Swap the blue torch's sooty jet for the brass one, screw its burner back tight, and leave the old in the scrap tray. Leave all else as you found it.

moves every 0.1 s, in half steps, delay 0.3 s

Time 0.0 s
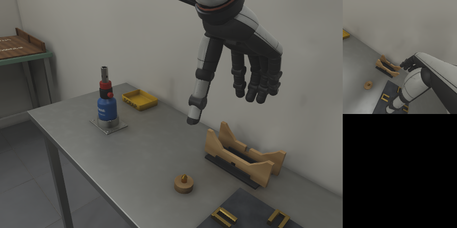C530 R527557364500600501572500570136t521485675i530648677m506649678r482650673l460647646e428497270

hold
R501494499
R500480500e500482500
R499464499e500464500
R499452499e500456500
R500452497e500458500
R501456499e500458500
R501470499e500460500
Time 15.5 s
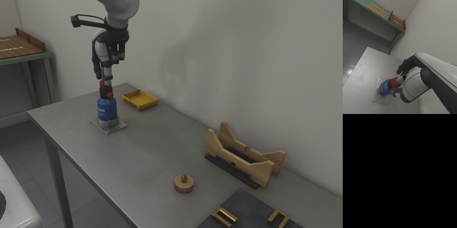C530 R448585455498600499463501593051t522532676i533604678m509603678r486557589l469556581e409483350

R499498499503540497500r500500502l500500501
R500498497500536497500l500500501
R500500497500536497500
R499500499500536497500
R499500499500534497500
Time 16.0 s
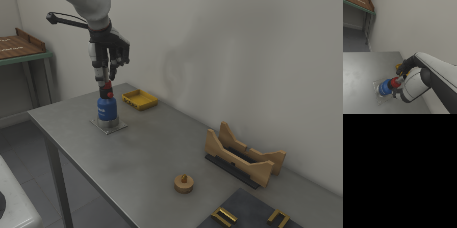C530 R448585455499600500512500599050t522531676i533603678m508602678r486558593l470555584e401482339

R499498499500534497500
R500500497499534499500
R501500499500536500500
R501500499500536500500
R500500497499538499500
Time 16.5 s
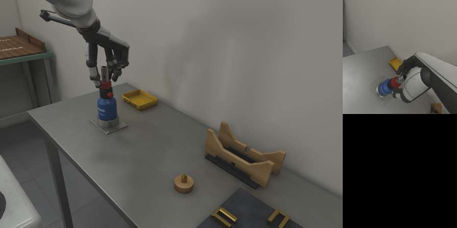C530 R448585455500600500544500590050t522531676i533603678m508602678r486557594l470555585e399482336

R500502497499546499500
R501502499499554499500
R503500500499556499500
R501500501499568499500
R501502499499586499500
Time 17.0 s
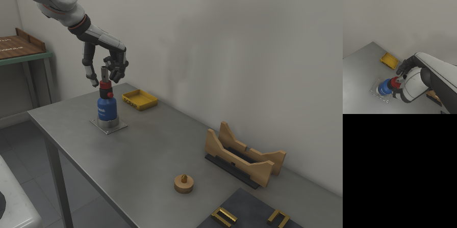C530 R448586455499600501574500567050t522531676i533603678m508602678r486557594l470555585e399482337

R501502499496600499500
R500504500497604500500
R499504499497602500500
R500504497496604501500
R500504497496604501500
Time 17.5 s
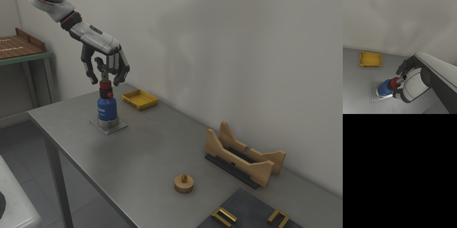C530 R448586455500600501600500502050t522531676i533603678m508602678r486557594l470555585e402484353

R500506497497602503500
R499506496499602501500
R499506496500602503500
R499506499499602504500
R499504499499602504500
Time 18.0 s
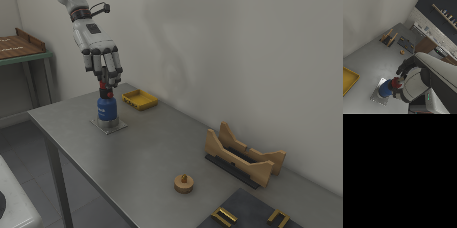C530 R448587455501600501559500420050t522531676i533603678m508602678r486557594l470555585e407494380

R499504499500588503500
R499500496503570503500
R499498496501544504500
R500498497501518504500
R499500499
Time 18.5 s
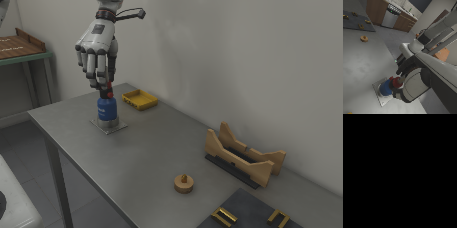C530 R448588455502600499472500404050t522531676i533603678m508602678r486557594l470555585e419505393

R497498497501500501500
hold
Ri500501500
Rt500505500i500495500m500494500
Rt500511500i500489500m500488500
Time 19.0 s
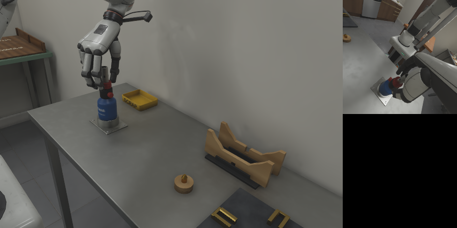C530 R448588455500600500453500412050t522531676i533603678m508602678r486557594l470555585e422506392

R500498497500498500500t500511500i500489500m500488500
R500498497500496500500t500510500i500489500m500488500
R500498497500494500500t500499500i500496501m500499500
R500500497500494500500t500506498i500500499m500497497r500500498l500500498
R500500497500492500500t500514496i499497498m500494496r500500496l501500496
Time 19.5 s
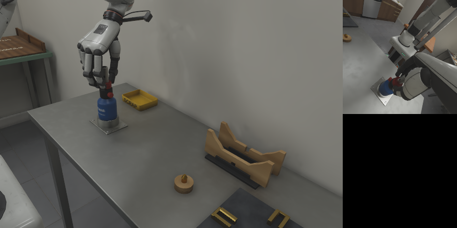C530 R448588455500600500454500411032t522539677i533592678m509592679r486557594l470555585e422506392

R500498497500486500500t500516496i499496498m500493497r500500496l501501496
R500498497500472500500t500511497i499497499m500494498r500500496l501501496
R499498496500454500500r500500496l501501496
R499496496501430499500r500500496
R499496496501406499500t500513497i500496499m500493498r499501496l500501497
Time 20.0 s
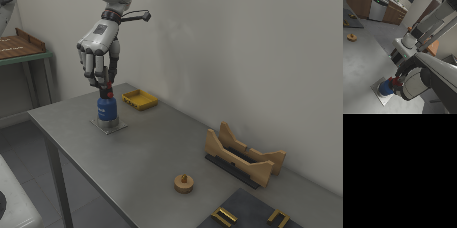C530 R448588455500600500463500407030t522540676i533591677m509591678r486557590l470556581e421506393

R499496496500392500500t499515496m500492497r499501496l500501497
R500496497499388499500t499517496i499495499r500501496l500501497
R501496496500388497500r500501496l500501497
R500496494501388499500
R500496494501390499500r499502498l500501498
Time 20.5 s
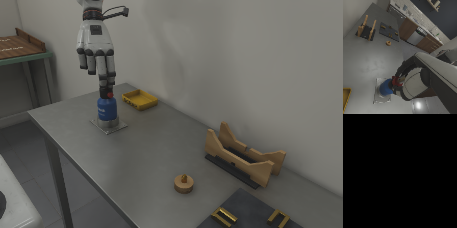C530 R448588455499600500540501408030t523540676i534590677m509591678r486558583l470558575e411499387

R500496494501392499500
R500496494501396499500
R500496494501398499500
R500498494501406499500
R501498493503418500500
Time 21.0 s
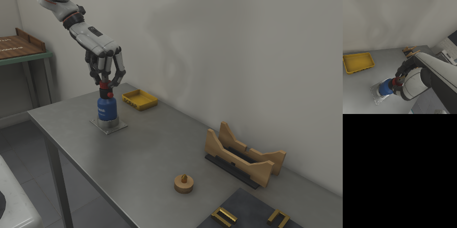C530 R448588456499600499599501487030t523539676i533590677m509590677r486560580l469559572e403486363

R501498493503430500500
R501498493503436500500
R501498493501446501500t497516495i500494498r500501499
R503498494503460503500
R503498494503466503500
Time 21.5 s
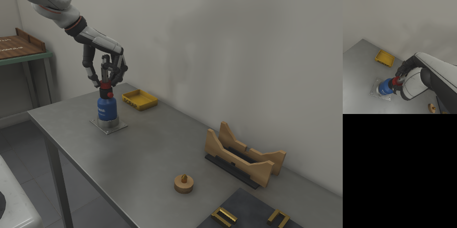C530 R448588455500600499579501561030t523541676i533592678m509591678r486560580l469559572e401482341

R503498494501466501500
R503498497501466501500
R504498496501466501500
R504498496501466501500
R503498497501466501500
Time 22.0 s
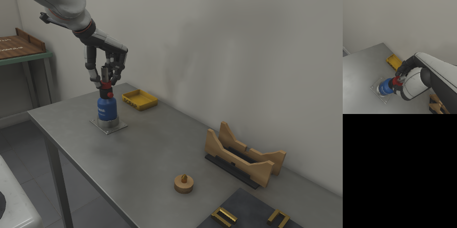C530 R448588455500600499550501586029t523541676i534592677m509592678r486561579l469559572e400482337

R503498497501466501500
R504498496500466503500
R503498497500464503500
R503498497501464501500
R503498497501462501500
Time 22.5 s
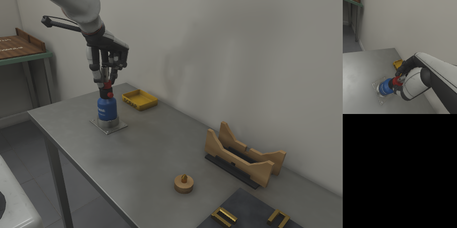C530 R448588455501600500520500598029t522541676i534592677m509592678r486561579l469559572e400482338

R503498497500452503500
R503498497500442503500
R504498499500436503500
R501498499500428503500
R501498499499418501500
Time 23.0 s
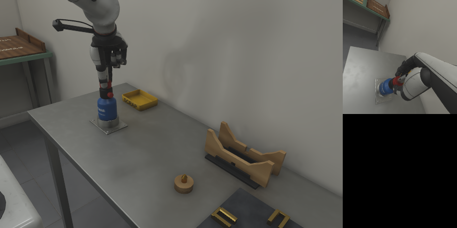C530 R448588455501600500480500598029t522541676i534591677m509592678r486561579l469559572e405482344

R503498500497408503500
R503498500497400503500
R503498500497402503500
R500498500497422503500
R500498500497444503500t500515496m500490496
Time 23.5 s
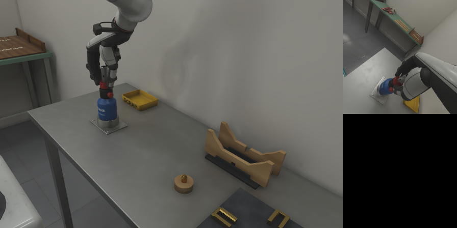C530 R448588455501600501418500557029t521541676i534591677m509592678r486561579l469559572e417487360

R500496500496472501500
hold
Rt499514497m499491497
Rt499509498i499497499m499493498
Rt499506499i499498500m500495499
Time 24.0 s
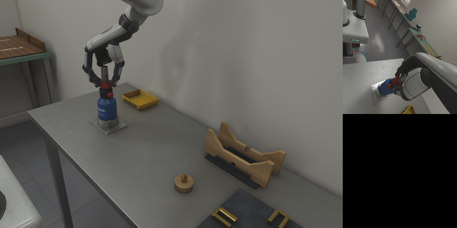C530 R448588455500600500400500507030t522541676i534591677m509592677r486561579l469559572e426495375

R499498496500502500500t500502500i500499500m501499500
R499498496500510500500t500500499i500501500m501501500
R499498496500530500500t500500499m500502500
R499498496500552500500t500499500i500503500m500502500
R499498496501576499500t501498500i500503500m500502499
R499496496501594499500t501495500i500505500m500505499r500499502l500499502
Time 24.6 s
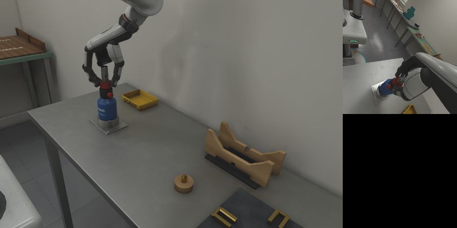C530 R448588455500600499401500513033t521538676i534592677m510593678r486561579l469559572e426495375

R500496494504600499500t500496500i500505500m500505500r501495505l501497507
R501496496504594499500r500497509l501498505
R501496496503586497500i500502501r500499505l502497505
R500496497503576497500r500500503l501499506
R497496497504566496500r500500503
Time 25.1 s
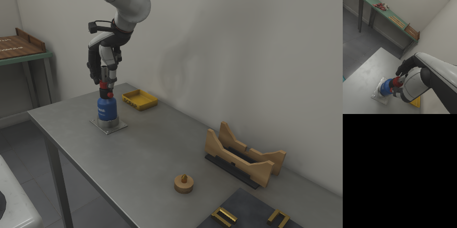C530 R448588455499600498438501579043t522534676i534598677m510599677r486557583l469557576e417487359

R497496497503556497500l500501504
R500496497503546497500r500500503l500500502
R500498497501540496500r500500503
R500498497500538497500r500500503
R499498499500538497500
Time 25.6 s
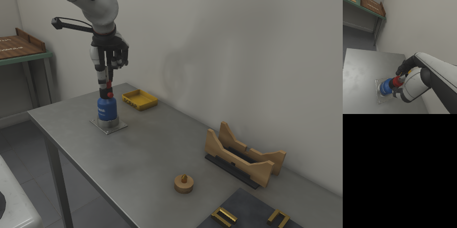C530 R448588455499600499497501600045t521533676i534599678m510599678r486557590l470556583e404482343

R499498499500536497500
R500498500501534499500
R501498499501534499500
R500498497499534499500
R499498499499534499500
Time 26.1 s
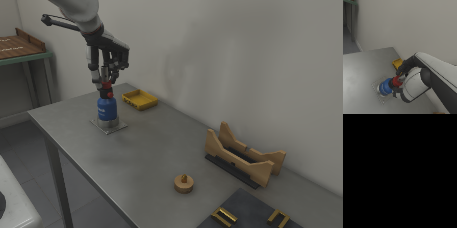C530 R448588455500600500532500595045t521533676i534599678m510599678r486557593l470555584e400482338

R500498500499534499500
R501498499499538499500
R501498499500544497500
R500498500501550499500
R500498500500552500500
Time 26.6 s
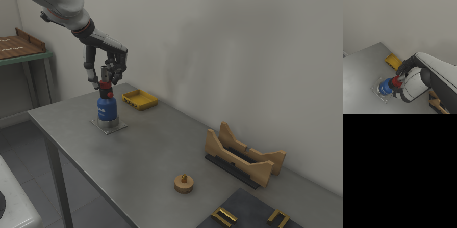C530 R448588455499600500561501579045t521533676i534599678m510599678r486557593l470555584e399482336

R501500499499560499500
R501500499499578499500
R500500500499594499500
R500500500497602500500
R499500499497604500500
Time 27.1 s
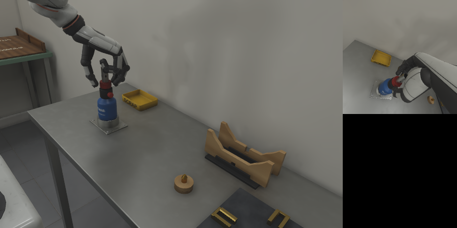C530 R448587455500600501592500539045t521533676i534599678m510599678r486557593l470555584e401482342

R499502499496606501500
R499502499497604503500
R500504497497604503500
R499502496497604503500
R497502497499604504500
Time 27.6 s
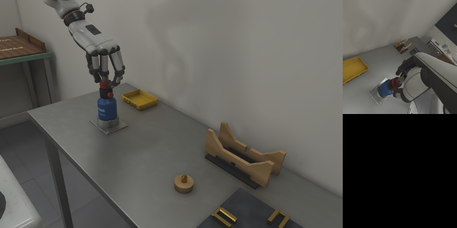C530 R448587455501600501585500447045t521533676i534599678m510599678r486557593l470555584e403488368

R497502497500606503500
R500502497500606503500
R499502499501596504500
R499500499501578504500
R497498497501554504500
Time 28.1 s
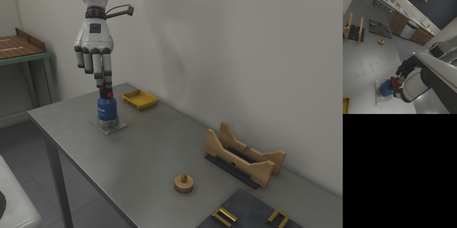C530 R448587455502600500503500400045t521533676i534599678m510599678r486557593l470555584e413501389

R499498496501526504500
hold
hold
hold
R500498497500498500500t500503501i500495500m499496501
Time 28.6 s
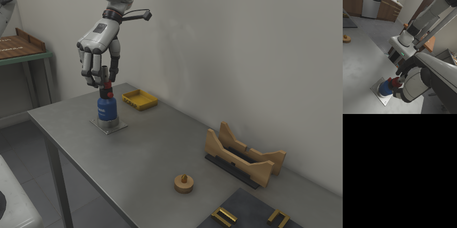C530 R448587455500600500453500412045t521533676i534599678m510599678r486557593l470555584e422506392

R500498497500496500500t500509501i500489500m499490501
R499498499500496500500t500511500i500487500m500488500
R500500497500494500500t500508500i500493500m500488499
R500500497500488500500t500503499i499498499m500498499
R500498497500482500500t501510497i499495498m500496497r500500499l501500499
R500500497500466500500t501517495i498492497m500493496r500500496l501501496
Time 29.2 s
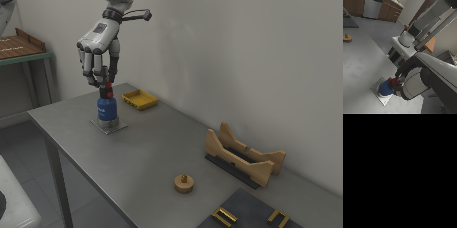C530 R448587455500600500455500411031t521538677i534590679m509591679r486557593l470555584e422506392

R500498497500446500500t501521494i498490497m500491496
R499496496501424499500i498490497r500500496l501501496
R499496496501406499500r500500496l501501497
R499496496500398500500r500500496l501501497
R500496497499398499500t500520495r499501496l500501497
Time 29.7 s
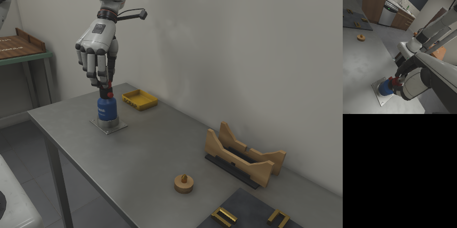C530 R448588455500600500480500402029t522540677i534589678m509590678r486557590l470556581e418505392

R499496496499398499500r499501496l500501497
R499496496501398499500
R499496496501396499500r500501497l500501497
R499496496501398499500
R499496496501400499500
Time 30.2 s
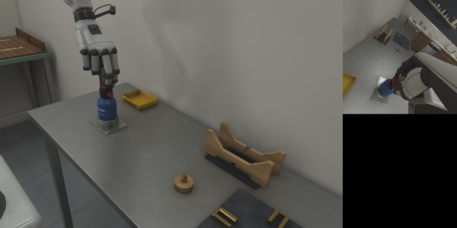C530 R448588455499600499566500425029t523540677i534589678m509589678r486557584l470558576e407494379

R500496494501400501500t499520495r499502498l500501499
R499498493501402501500
R499498493503406500500
R499498493503426500500t499519495r500502499
R500498494504444501500
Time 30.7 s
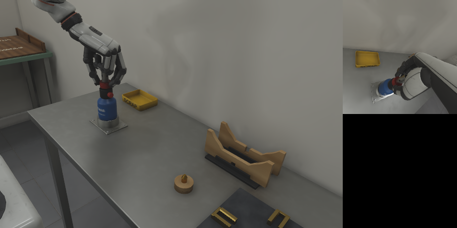C530 R448588455499600499599501512028t523540677i534589678m509590678r486559580l469559573e402483353

R500498494503454503500
R500498494501456501500
R500498494501458501500
R500498494501462501500
R501498493501466501500
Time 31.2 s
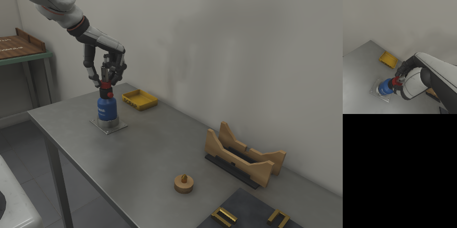C530 R448587455500600499571501571028t522541677i534590678m509591678r486561579l469560572e400482338

R501498493501466501500
R500500494500468503500
R500500494500466503500
R500498494501466504500
R500498494501464504500
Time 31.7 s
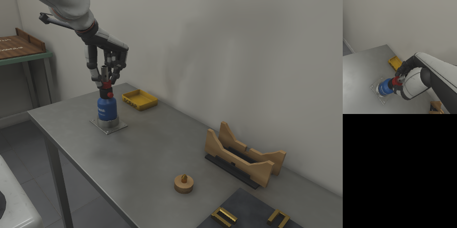C530 R448587455501600499541500591028t522541677i534591678m509591678r486561579l469560572e399482336

R500500494500460503500
R500500494500460503500
R501498496500460503500
R501498496500452503500
R501498496500440503500
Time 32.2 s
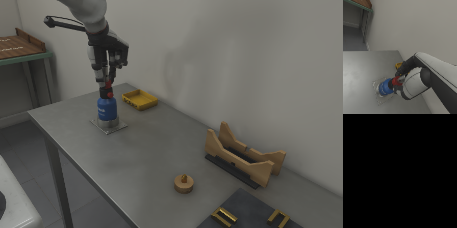C530 R448587455501600500508500600028t522541677i534590678m509591678r486561579l469560572e402482340

R501498496500434503500
R501498496497424503500
R500498497497412503500
R500498497497404503500
R501498496497400503500
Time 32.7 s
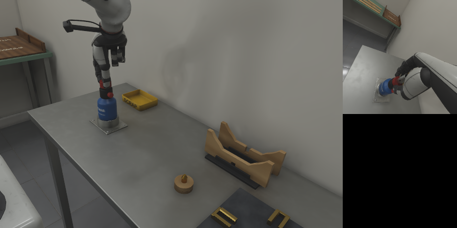C530 R448587455501600501459500591028t521541677i534590678m509591678r486561579l469560572e409483349

R500498497496408504500
R500498497496428504500
R500498497497454503500
hold
R500498497497496500500
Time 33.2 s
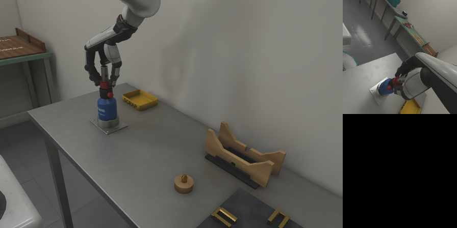C530 R448587455501600502404501528028t521541677i534590678m509591678r486561579l469560572e423492369

R500498497497500500500
hold
hold
R500498497500504500500t501509498i499495499m500495499
R500498497500508500500t501500500i500499500m500499500
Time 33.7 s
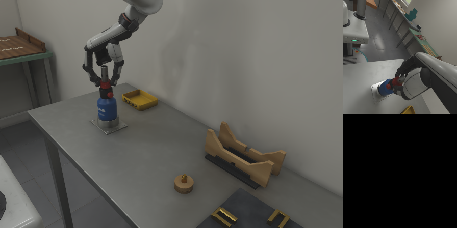C530 R448587455500600500400500507028t520540677i534589678m509591678r486561579l469560572e426496375

R500498497500526500500t500499500i500501500m500501500
R500498497500546500500t500499500i500502500m500502500
R500498497501570499500t500499500i500502500m500502500
R500498497501592499500t500498500i500503500m500503500
R499496496503600497500t501493499i500509499m500508499r500498505l501497503
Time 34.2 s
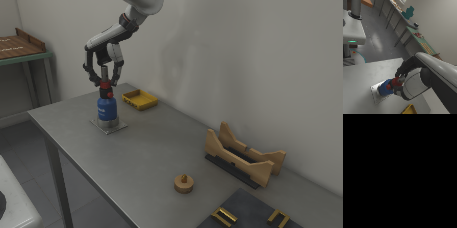C530 R448587455500600499401500516031t520538677i534590679m509592678r486561579l469560572e426495373

R499494496504598499500t501495500i500507500m500506500l500498504
R500494497504588499500r500498510l501497508
R501496496503578497500r500498507l501499505
R500496497504568496500t500501500r500500505
R499496499504558496500r500500503l500500502
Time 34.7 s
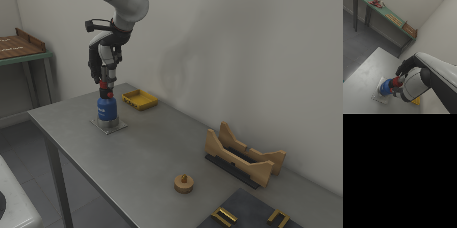C530 R448587455499600498443501582046t521533676i534599678m509600678r486559583l469558575e414485355

R499496499501546496500r500500503l500500502
R499498499500542497500l500500502
R499498499501540499500r500499502l501500502
R500498497501540499500
R500496497500538497500
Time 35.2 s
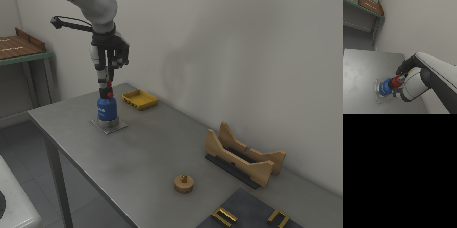C530 R448587455499600499499501600046t521533677i534600679m509600678r486558592l469556582e403482342

R499496499500536497500l500499501
R500496500500534497500
R500498500500534497500
R500498500501534499500
R500498497501536499500l501500500
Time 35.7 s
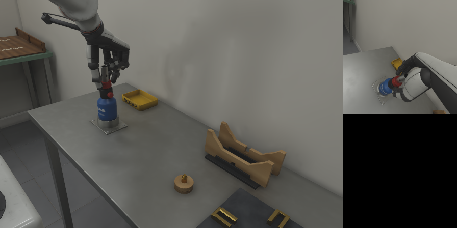C530 R448587455499600500535501594046t521533677i534600679m509600678r486557594l470556584e400482337

R500498497499540499500
R501498499499544499500
R501498501499546499500
R500498500499548499500
R500498500499562499500
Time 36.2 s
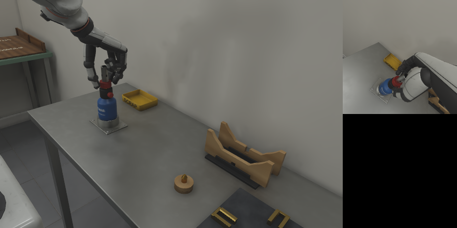C530 R448587455499600500565500576046t521533677i534600679m509600678r486557594l470555584e399482336

R501500499499580499500
R501500499499594499500
R500500500499602499500
R499500499497602500500
R499502499496604501500
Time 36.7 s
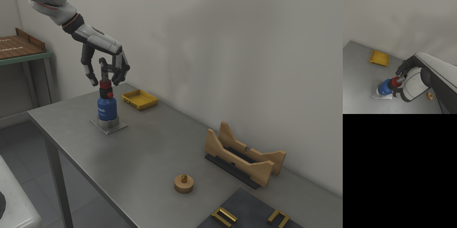C530 R448587455499600501595500531046t521533677i534600679m509600678r486557594l470555584e401482346

R499502499496602501500
R499502499497604503500
R500502497499604501500
R500502497500602503500
R499502499499602504500
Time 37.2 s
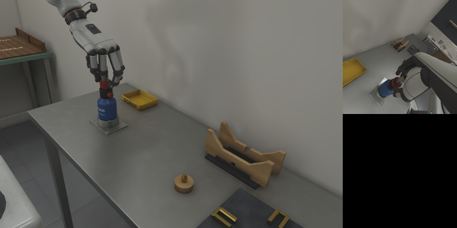C530 R448586455501600501580500440046t521533677i534600679m509600678r486557594l470555584e405490373

R499502499499602504500
R499502499500592503500
R499500496501574504500
R499498496501548504500
hold
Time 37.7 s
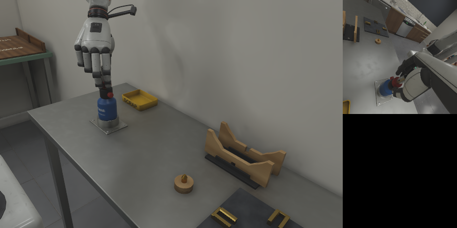C530 R448587455502600500496500400046t521533677i534600679m509600678r486557594l470555584e415503391

hold
R497498497501500501500
hold
R500498497
Rt500506500i500492500m500493500
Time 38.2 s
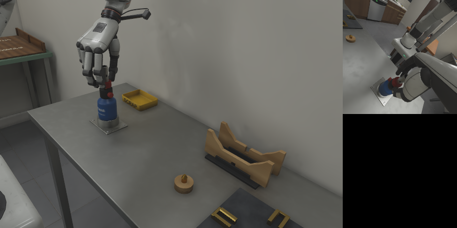C530 R448587455500600499459500409046t521533677i534600679m509600678r486557594l470555584e421506393

R500498497500496500500t500512500i500487500m500488500
R500498497500494500500t500512500i499486499m500487499
Rt500500499i499492499m500493499
R500500497500492500500t500505498i499496498m500497498
R500500497500486500500t501513496i499494498m499494497r500501497l500501497
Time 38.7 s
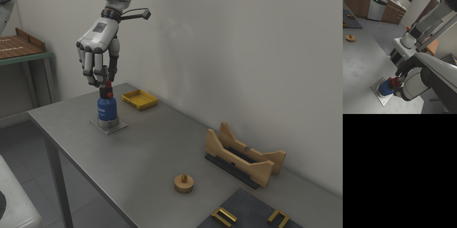C530 R448587455500600500460500408034t521538677i534592679m509594679r486557594l470555584e421506392

R499498499500474500500t502521495i498491497m499492496r500500496l501500496
R499496499501454501500t501521495i498490497m499491496r500500496l501501496
R500496497501432501500r500500496l501501496
R499496496501410499500r500500496
R499496496500394497500r500501496l500501497
